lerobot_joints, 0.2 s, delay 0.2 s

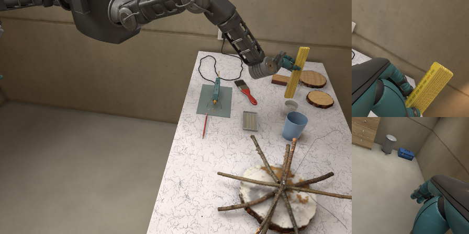R joints 94 17 -82 90 -123 87 -101, 597 30 355, 4 7 -100, 100 -9 3, 96, tips 15 -12 123, 21 106 124, 4 106 125, -13 107 122. L joints -2 120 -104 82 -89 52 37, -247 870 291, -54 76 -36, 82 58 -1, 10, tips 15 -31 124, 21 -57 125, 3 -56 125, -12 -55 122. Torso joints 336. Base. Camera 825 996 870, -61 -42 -67, -57 82 0
{"right_j1.pos": 94.1, "right_j2.pos": 17.0, "right_j3.pos": -82.0, "right_j4.pos": 90.3, "right_j5.pos": -123.2, "right_j6.pos": 86.9, "right_j7.pos": -101.5, "right_grip.pos": 100, "right_thumb_x.pos": 15.0, "right_thumb_y.pos": -12.0, "right_thumb_z.pos": 123.1, "right_index_x.pos": 21.1, "right_index_y.pos": 105.6, "right_index_z.pos": 124.2, "right_middle_x.pos": 4.0, "right_middle_y.pos": 106.3, "right_middle_z.pos": 125.3, "right_ring_x.pos": -12.5, "right_ring_y.pos": 106.7, "right_ring_z.pos": 121.6, "left_j1.pos": -1.7, "left_j2.pos": 119.8, "left_j3.pos": -104.0, "left_j4.pos": 82.2, "left_j5.pos": -89.0, "left_j6.pos": 52.4, "left_j7.pos": 37.0, "left_grip.pos": 11, "left_thumb_x.pos": 15.2, "left_thumb_y.pos": -31.4, "left_thumb_z.pos": 123.5, "left_index_x.pos": 20.8, "left_index_y.pos": -57.4, "left_index_z.pos": 125.2, "left_middle_x.pos": 3.2, "left_middle_y.pos": -56.0, "left_middle_z.pos": 124.7, "left_ring_x.pos": -12.2, "left_ring_y.pos": -54.8, "left_ring_z.pos": 121.6, "t1.pos": 336.5, "forward.pos": 0.0, "left.pos": 0.0, "turn_left.pos": 0.0}

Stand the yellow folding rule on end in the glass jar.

{"right_j1.pos": 94.0, "right_j2.pos": 16.6, "right_j3.pos": -82.0, "right_j4.pos": 90.2, "right_j5.pos": -123.3, "right_j6.pos": 87.0, "right_j7.pos": -101.1, "right_grip.pos": 100, "right_thumb_x.pos": 14.9, "right_thumb_y.pos": -12.0, "right_thumb_z.pos": 123.1, "right_index_x.pos": 21.1, "right_index_y.pos": 105.6, "right_index_z.pos": 124.3, "right_middle_x.pos": 3.9, "right_middle_y.pos": 106.3, "right_middle_z.pos": 125.3, "right_ring_x.pos": -12.6, "right_ring_y.pos": 106.7, "right_ring_z.pos": 121.6, "left_j1.pos": -1.4, "left_j2.pos": 119.7, "left_j3.pos": -104.3, "left_j4.pos": 81.2, "left_j5.pos": -88.6, "left_j6.pos": 52.3, "left_j7.pos": 36.3, "left_grip.pos": 0, "left_thumb_x.pos": 16.5, "left_thumb_y.pos": -71.5, "left_thumb_z.pos": 102.6, "left_index_x.pos": 19.3, "left_index_y.pos": -33.3, "left_index_z.pos": 112.9, "left_middle_x.pos": 4.7, "left_middle_y.pos": -44.3, "left_middle_z.pos": 118.6, "left_ring_x.pos": -11.6, "left_ring_y.pos": -49.8, "left_ring_z.pos": 119.6, "t1.pos": 336.5, "forward.pos": -7.0, "left.pos": 15.7, "turn_left.pos": 2.7}
